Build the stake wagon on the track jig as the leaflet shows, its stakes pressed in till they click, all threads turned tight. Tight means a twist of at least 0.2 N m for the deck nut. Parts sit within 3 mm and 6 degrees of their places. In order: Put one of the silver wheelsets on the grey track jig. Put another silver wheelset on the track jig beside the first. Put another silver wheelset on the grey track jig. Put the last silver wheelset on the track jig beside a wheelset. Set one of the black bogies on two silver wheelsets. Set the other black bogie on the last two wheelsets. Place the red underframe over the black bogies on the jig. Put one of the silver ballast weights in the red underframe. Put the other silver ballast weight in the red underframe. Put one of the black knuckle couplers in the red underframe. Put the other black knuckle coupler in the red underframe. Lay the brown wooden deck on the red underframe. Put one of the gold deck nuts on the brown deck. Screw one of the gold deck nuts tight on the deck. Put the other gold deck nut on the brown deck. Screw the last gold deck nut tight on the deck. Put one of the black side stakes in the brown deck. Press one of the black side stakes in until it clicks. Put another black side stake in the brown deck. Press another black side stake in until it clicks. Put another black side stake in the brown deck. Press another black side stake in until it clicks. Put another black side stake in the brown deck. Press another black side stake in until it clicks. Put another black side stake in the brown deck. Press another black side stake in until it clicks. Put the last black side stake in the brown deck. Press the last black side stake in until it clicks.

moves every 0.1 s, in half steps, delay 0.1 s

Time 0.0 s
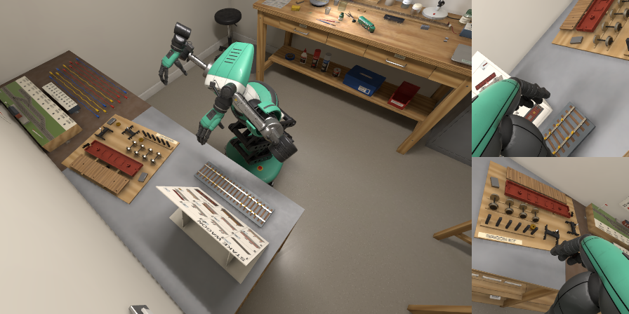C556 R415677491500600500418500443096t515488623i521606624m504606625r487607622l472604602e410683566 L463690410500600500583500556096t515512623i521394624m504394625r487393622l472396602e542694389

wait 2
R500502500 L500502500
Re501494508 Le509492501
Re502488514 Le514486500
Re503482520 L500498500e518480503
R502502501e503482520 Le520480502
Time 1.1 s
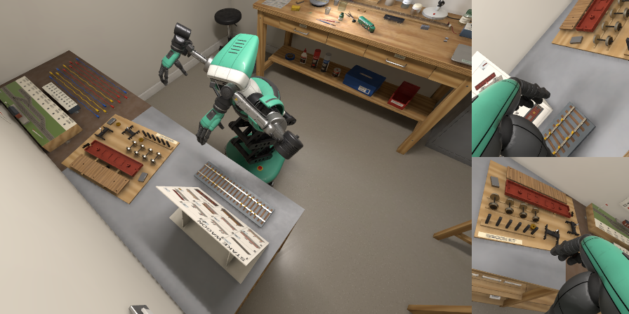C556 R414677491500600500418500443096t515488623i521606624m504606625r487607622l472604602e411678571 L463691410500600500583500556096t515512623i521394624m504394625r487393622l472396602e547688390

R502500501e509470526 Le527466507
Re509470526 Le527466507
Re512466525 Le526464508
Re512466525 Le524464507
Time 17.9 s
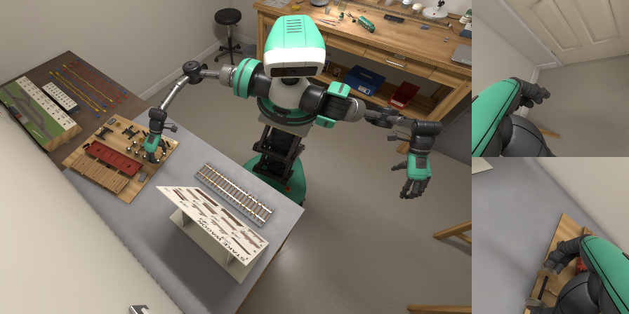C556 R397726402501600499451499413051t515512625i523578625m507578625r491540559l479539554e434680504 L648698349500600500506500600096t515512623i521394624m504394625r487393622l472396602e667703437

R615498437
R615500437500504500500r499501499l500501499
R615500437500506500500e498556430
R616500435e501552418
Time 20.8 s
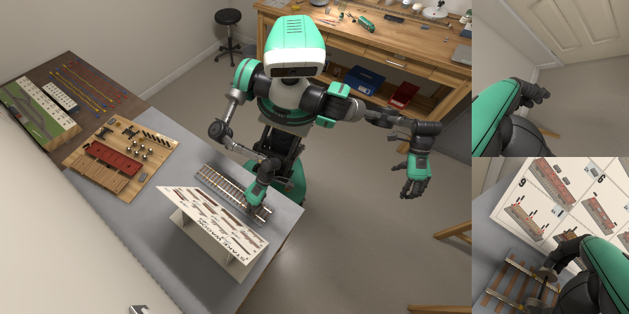C556 R513730339500600500437500423051t515512625i523578625m507578625r490542556l478542551e472704420 L648699349500600500506500600096t515512623i521394624m504394625r487393622l472396602e667703437

R500514500
R500508500
R500502500
hold
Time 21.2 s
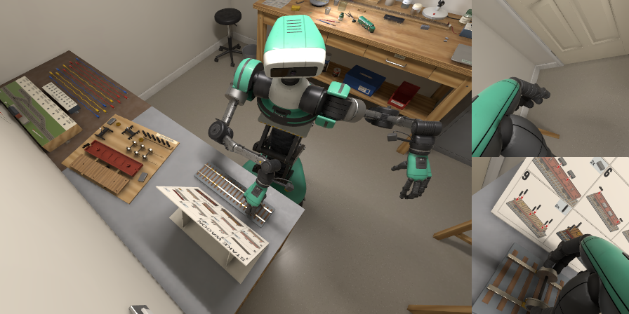C556 R513733339500600500436500423051t515512625i523578625m507578625r490542556l478542551e473705421 L648699349500600500506500600096t515512623i521394624m504394625r487393622l472396602e667703437

hold
Rt501509499i500495499m499495499
Rt500499500i500499500m500499500
Ri500501500m500501500
Rt500499500i500502500m500502500
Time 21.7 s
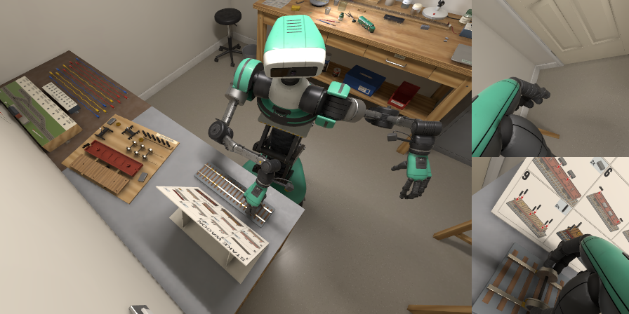C556 R513733339500600500436500423054t515510624i524579625m507579625r490542556l478542551e473705421 L648699349500600500506500600096t515512623i521394624m504394625r487393622l472396602e667703437

Rt500499500i500502500m500502500
Rt500497500i500503500m500503500
Rt500492500i500508500m500508500r500500503l501498502
Rr500499504l500499503
Rr500498507l500498506
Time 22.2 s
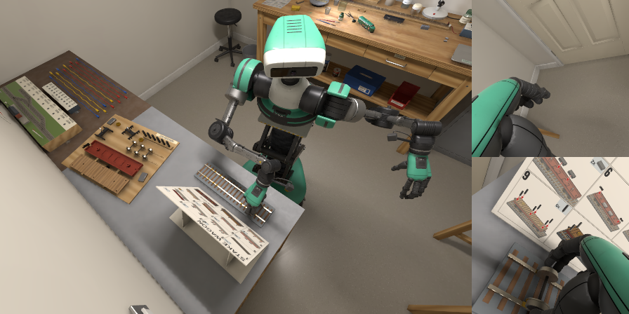C556 R513733339500600500436500423058t515508624i524582625m506582625r490542556l478542551e473705421 L648699349500600500506500600096t515512623i521394624m504394625r487393622l472396602e667703437

Rt500501500l500499504
R500492500r500500504
R500476500t500503500r500500502l500500502
R485464507500498500500r500500502
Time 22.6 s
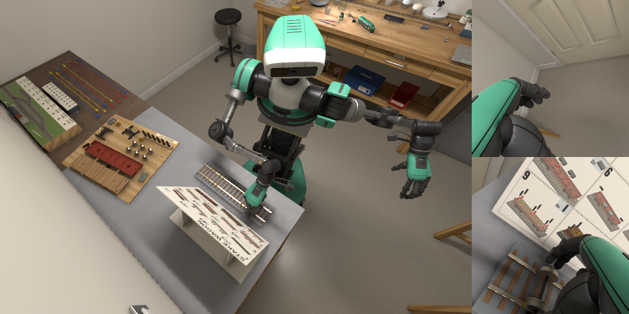C556 R513733339500600500436500423069t515504624i524588625m506588625r490540564l478540557e473705421 L648699349500600500506500600096t515512623i521394624m504394625r487393622l472396602e667703437

R458458522r500500502e452474516
R425468538500498500500l501500501e423472536
R401482550500496500500e409484561
R388496558501494498500e409502578
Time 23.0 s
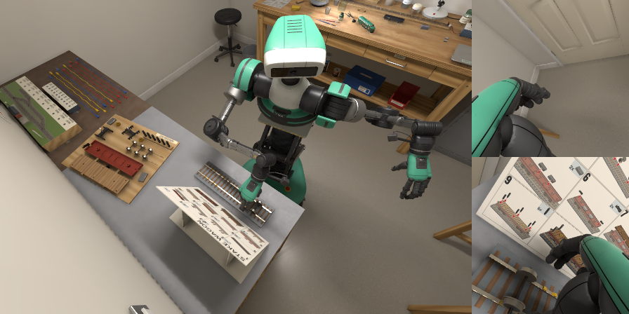C556 R506726343500600500437499422068t515505624i524588625m506588625r490540566l478540559e465701424 L648699349500600500506500600096t515512623i521394624m504394625r487393622l472396602e667703437

R384500561501494498500e414506588
R385500559e423502593
R385498559500496500500e431494598
R387498560502494501500
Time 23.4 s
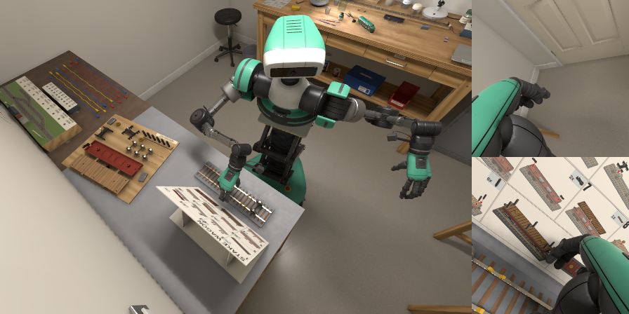C556 R486725353501600499440500420068t515505624i524588625m506588625r490540566l479540559e447701441 L648699349500600500506500600096t515512623i521394624m504394625r487393622l472396602e667703437

R386498562502494501500
R385500559500496500500
R385500559500496500500
R385500559500494500500
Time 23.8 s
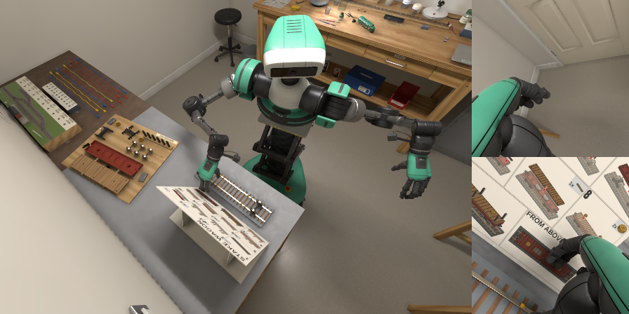C556 R461725366500600499443500418068t515505624i524588625m506588625r490540566l479540559e437699461 L648698349500600500506500600096t515512623i521394624m504394625r487393622l472396602e667703437

R384498561
R384498561500496500500
R385498559500496500500
R387500560500494500500
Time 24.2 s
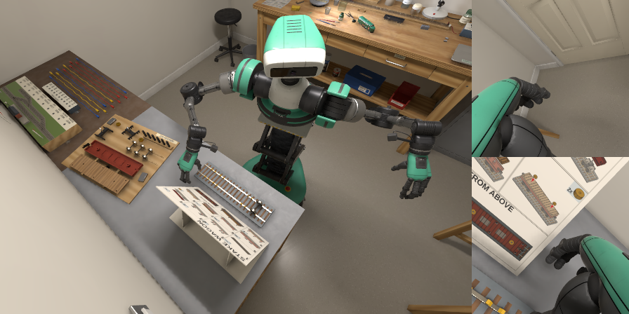C556 R438725378501600499446499416068t515505624i524588625m506588625r490540566l479540559e432693482 L648698349500600500506500600096t515512623i521394624m504394625r487393622l472396602e667703437

R387500560500494500500
R385500559500496500500
R385500559500496500500
R385500559500496500500
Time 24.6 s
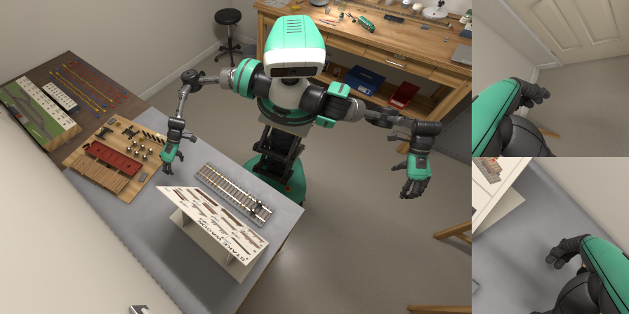C556 R418725388501600499449499414068t515505624i524588625m506588625r490540566l479540559e432685496 L648698349500600500506500600096t515512623i521394624m504394625r487393622l472396602e667703437

R385498559500496500500
R396498554500496500500
R413500547500496500500
R438502532
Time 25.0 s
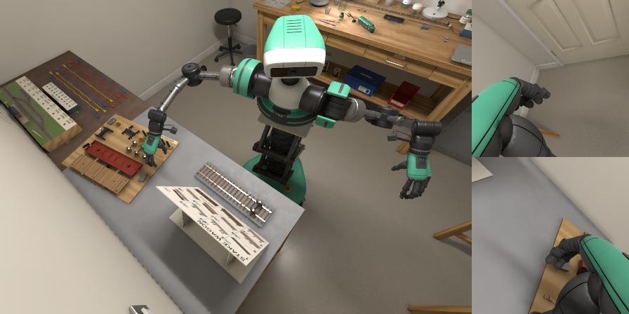C556 R393725401501600498452499412068t515505624i524588625m506588625r490540566l479540559e433681502 L648698349500600500506500600096t515512623i521394624m504394625r487393622l472396602e667703437

R465504519
R484504509
R495504504502500501500
hold
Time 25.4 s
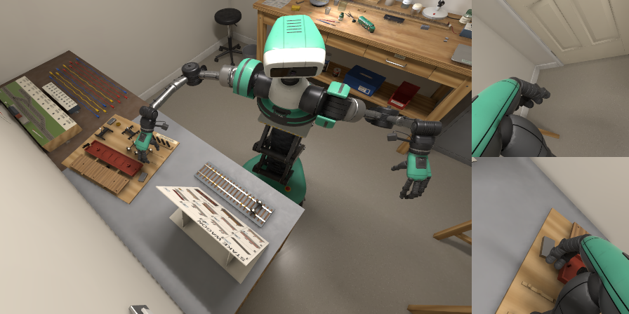C556 R384726405501600498453499412068t515505624i524588625m506588625r490540566l479540559e433680503 L648698349500600500506500600096t515512623i521394624m504394625r487393622l472396602e667703437

hold
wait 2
B500499500
B499492500
B497481499
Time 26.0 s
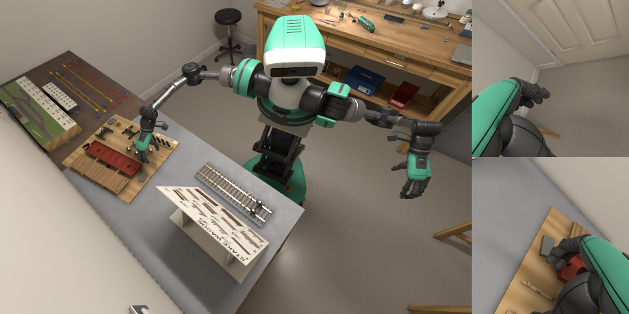C556 R384726406501600499453500412068t515505624i524588625m506588625r490540566l479540559e433681502 L648699349500600500506500600096t515512623i521394624m504394625r487393622l472396602e667703437

B496469498
B495464497
B496467498
B497479499
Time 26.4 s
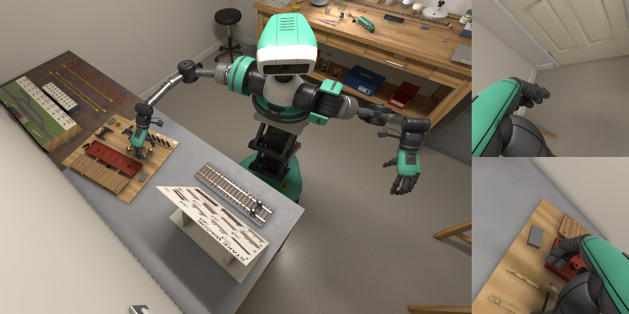C556 R375726412501600499452500412068t515505624i524588625m506588625r490540566l479540559e425681509 L639699355500600500506500600096t515512623i521394624m504394625r487393622l472396602e659703442

hold
hold
hold
hold
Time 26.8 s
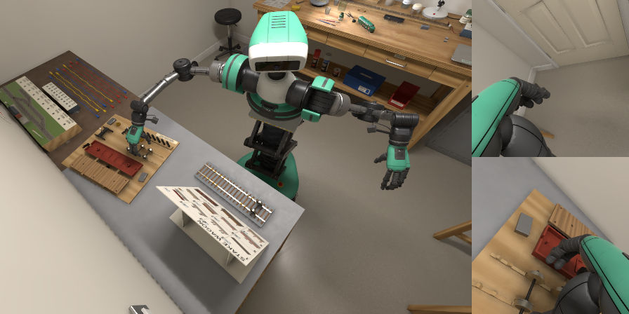C556 R371726416501600499452500412068t515505624i524588625m506588625r490540566l479540559e421681512 L635699358500600500506500600096t515512623i521394624m504394625r487393622l472396602e654703445

hold
hold
R501498498
hold
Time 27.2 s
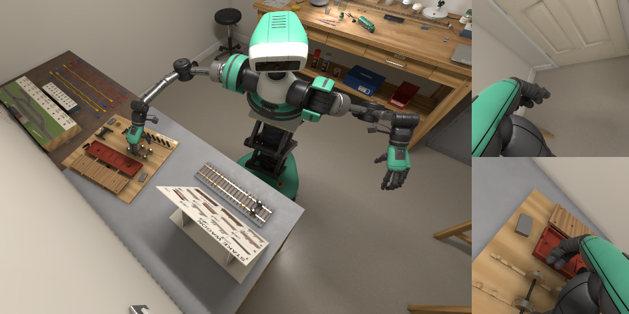C556 R370726416501600499452500412068t515505624i524588625m506588625r490540566l479540559e421681513 L634698358500600500506500600096t515512623i521394624m504394625r487393622l472396602e654703446

hold
hold
R499510502
R499522502
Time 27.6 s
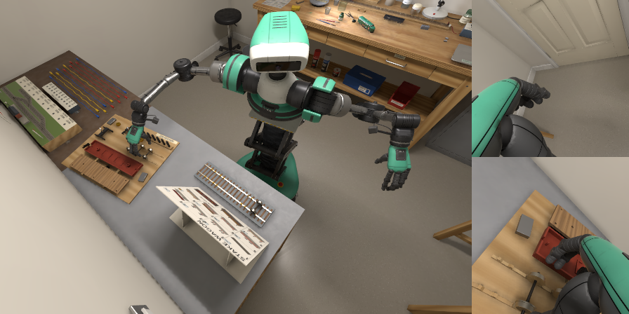C556 R371726416501600499452500412068t515505624i524588625m506588625r490540566l479540559e421681512 L635699358500600500506500600096t515512623i521394624m504394625r487393622l472396602e654703445

R500536500
R500542500
R500534500500498500500
R499522502
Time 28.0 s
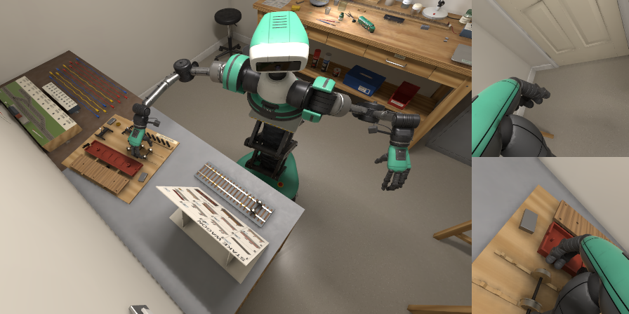C556 R370732416501600499452500412068t515505624i524588625m506588625r490540566l479540559e421682512 L635699358500600500506500600096t515512623i521394624m504394625r487393622l472396602e654703445

hold
hold
hold
hold
hold
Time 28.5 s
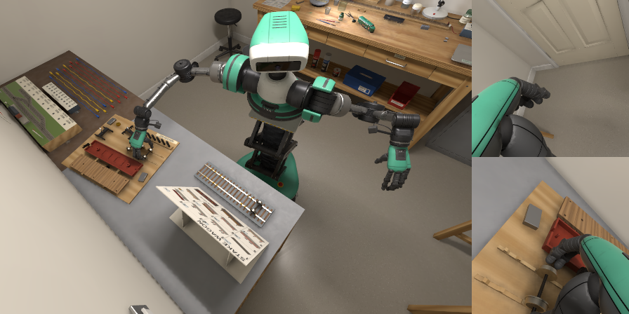C556 R370735416501600499453500412068t515505624i524588625m506588625r490540566l479540559e421682512 L635698358500600500506500600096t515512623i521394624m504394625r487393622l472396602e654703445

Rt500505500i500495500m500495500
hold
Rt500505500i500495500m500495500
Rt500504500i500495500m500495500
Rt500504500i500495500m500495500
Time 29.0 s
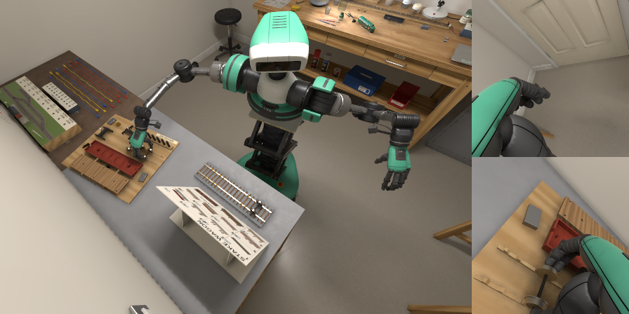C556 R370735416501600499453500412057t515510624i524582625m506583625r490540566l479540559e421682512 L635698358500600500506500600096t515512623i521394624m504394625r487393622l472396602e654703445

Rt500504500i500495500m500495500
Rt500503500i500499500m500499500
Rt500510499i500497500m500497499r500500498l500500499
Rt501516498i499493499m500494498r500500497l500500497
Rt501518498i499492499m500492498r500500497
R501492498t501518498i499490499m500490499r500500497l501500498
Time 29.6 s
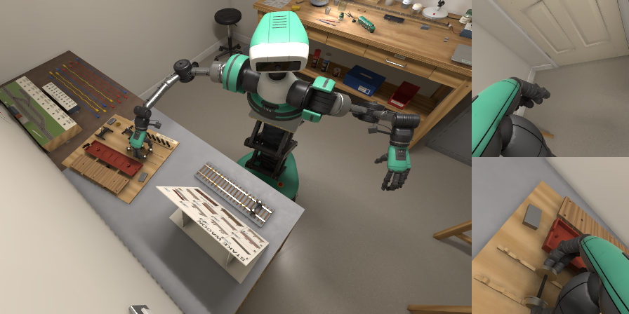C556 R370735416501600499453500412052t515513624i524580625m506580625r490540565l479540558e421682512 L635698358500600500506500600096t515512623i521394624m504394625r487393622l472396602e654703445

R504476498r500500497l501501498
R520462489m499491498r500500497l501501498
R546456476500502500500r500500497l500500498
R580464459500504500500r500500497l500500498
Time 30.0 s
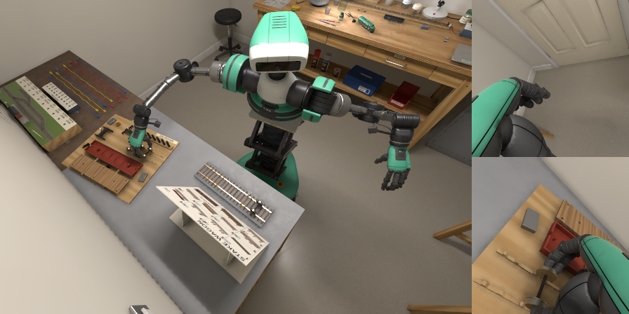C556 R371731415501600499453500412051t515513624i523579625m506579626r490540561l479540555e421681513 L634698358500600500506500600096t515512623i521394624m504394625r487393622l472396602e654703445

R603476447500504500500
R615488441500504500500r500501498l500501498
R616494439500504500500
R617498438500506500500
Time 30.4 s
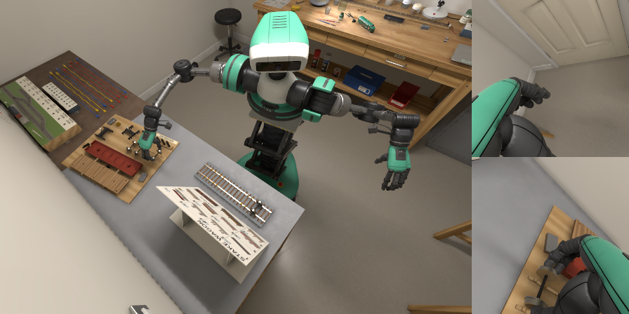C556 R390726406501600499451500413051t515513625i523579625m506579625r490541558l479541552e421682511 L635698358500600500506500600096t515512623i521394624m504394625r487393622l472396602e654703445

R616500439r499501499l500501499
R619500439498504499500e496538436
R617498441498504499500e500538424
R617498441501504498500r500501499e505540413
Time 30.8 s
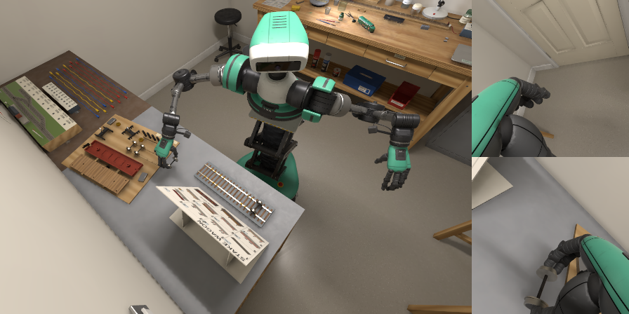C556 R410726396500600499448500415051t515513625i523579625m506579625r490542557l478542551e420690500 L635698358500600500506500600096t515512623i521394624m504394625r487393622l472396602e654703445

R616500439501504498500e512542403
R617500438500504500500e518538398
R619500439500506500500
R617498441
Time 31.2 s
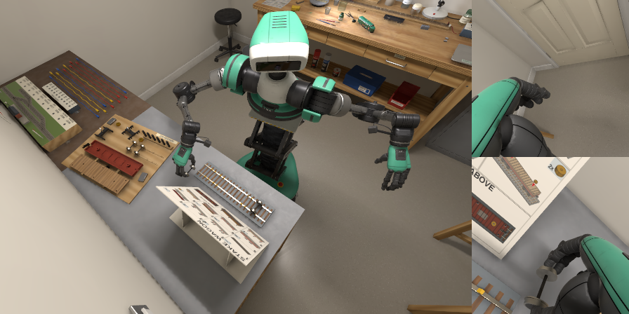C556 R437726382501600499445500417051t515513625i523579625m506579625r490542556l478542551e421698482 L635699358500600500506500600096t515512623i521394624m504394625r487393622l472396602e654703446

R617498441500504500500
R616500439500504500500
R617498441500504500500e559508392
R617500441500504500500e564500398
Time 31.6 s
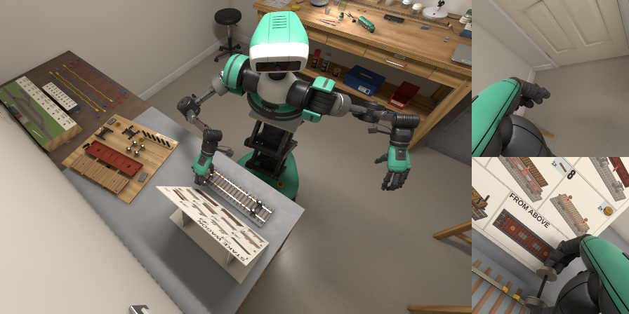C556 R457726372501600500443500418051t515513625i523579625m506579625r490542556l478542551e430704460 L635698358500600500506500600096t515512623i521394624m504394625r487393622l472396602e654703445

R617498441500504500500e573496402
R617498441500506500500e583494409
R617498441e584480415
R607502445498504499500t500519497m500492498r500501500e573468427
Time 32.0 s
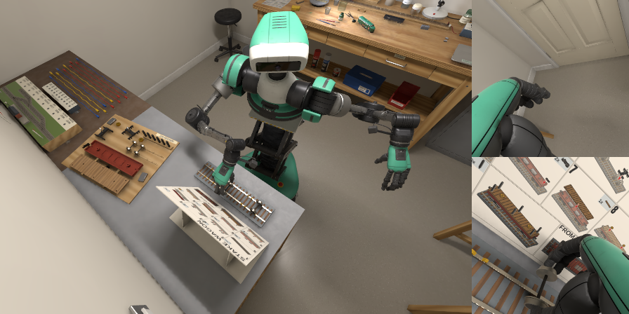C556 R483726358501600501439501420051t515513625i523579625m506579625r490542556l478542551e444703441 L635698358500600500506500600096t515512623i521394624m504394625r487393622l472396602e654703445

R585508455e563476444
R557514471498502499500e547492467
R526516487
R508514496
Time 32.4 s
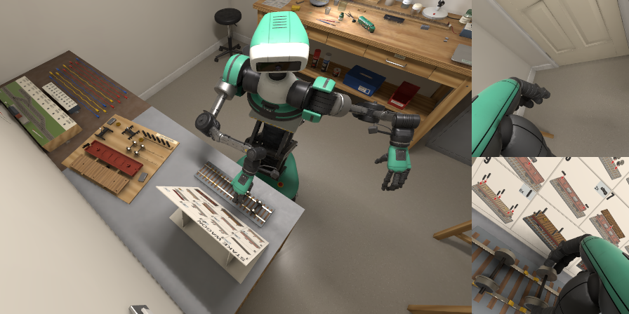C556 R501727349501600501438501422051t515513624i523579625m506579625r490543556l478542551e458699429 L635699358500600500506500600096t515512623i521394624m504394625r487393622l472396602e654703445

hold
R499502502500500500500
R499498502
hold
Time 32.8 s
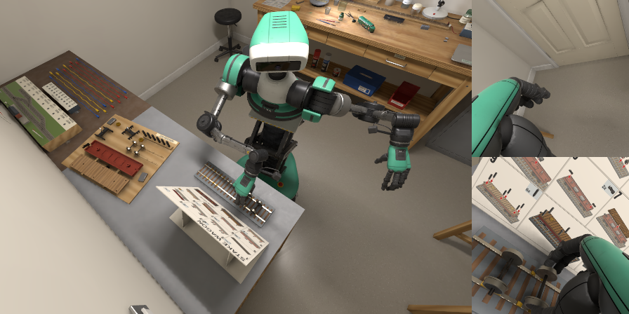C556 R502729349501600500438501422051t515513624i523579625m506579625r490543556l478542551e459700429 L635698358500600500506500600096t515512623i521394624m504394625r487393622l472396602e654703446

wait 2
R500504500500502500500
R501508498
R503514500
R503516500
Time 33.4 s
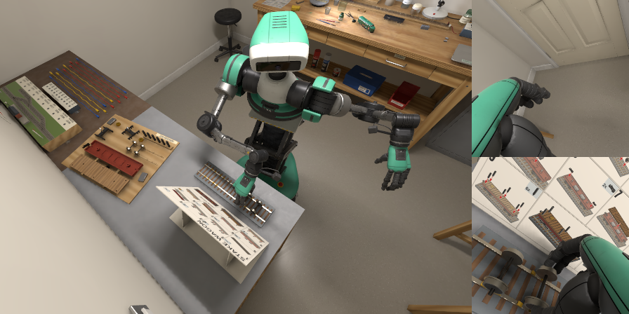C556 R502730349501600500437501423051t515513624i523579625m506579625r490543556l478542551e459700429 L635699358500600500506500600096t515512623i521394624m504394625r487393622l472396602e654703446

R500514500
R500508500
hold
hold
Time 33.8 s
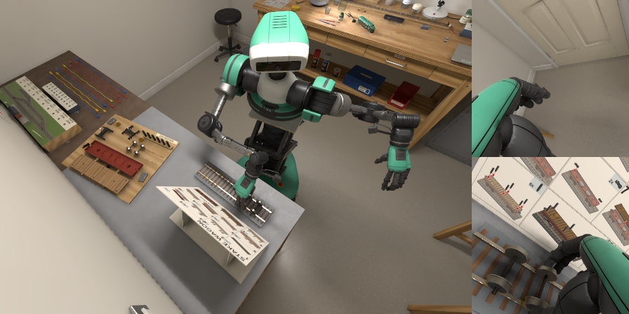C556 R503733349501600500437501422051t515513624i523579625m506579625r490543556l478542551e459701429 L635699358500600500506500600096t515512623i521394624m504394625r487393622l472396602e654703446

hold
R499500502t501509499i500495499m500495499
Rt500499500i500499500m500499500
Ri500501500m500501500
Rt500499500i500502500m500502500
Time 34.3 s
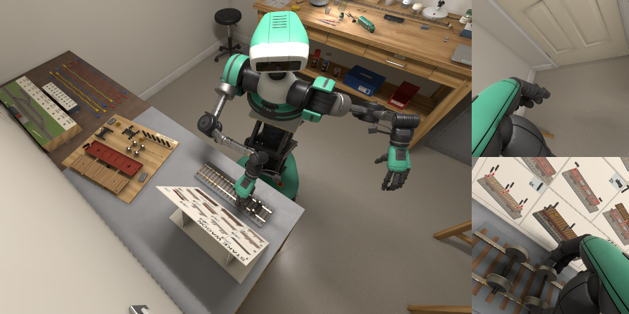C556 R502733349501600500437501423052t515512624i523579625m506579625r490543556l478542551e459701429 L635699358500600500506500600096t515512623i521394624m504394625r487393622l472396602e654703446

Rt500499500i500502500m500502500
R500500500t500498500i500503500m500503500
Rt500493500i500507500m500507500r500498503l500498503
Rr500497504l500499503
